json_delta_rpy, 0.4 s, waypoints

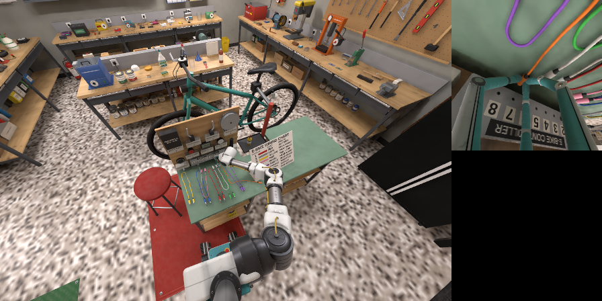R 733 -163 15, 41 28 -87, -31 94 16, 5, tips 0 -18 198, 3 1 200, -4 0 200. Base. Camera 12 -30 1166, 57 -17 -80, -30 -95 -1

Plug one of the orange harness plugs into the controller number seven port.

{"arm": {"position": {"x": -13.8, "y": 7.1, "z": 19.5}, "rotation": {"roll": -2.1, "pitch": -0.7, "yaw": -3.1}, "grip": 0.08, "thumb": {"thumb_x": 0.0, "thumb_y": 8.0, "thumb_z": -2.0}, "index": {"index_x": -15.9, "index_y": -9.1, "index_z": -8.0}, "middle": {"middle_x": 17.1, "middle_y": -8.1, "middle_z": -8.0}}}
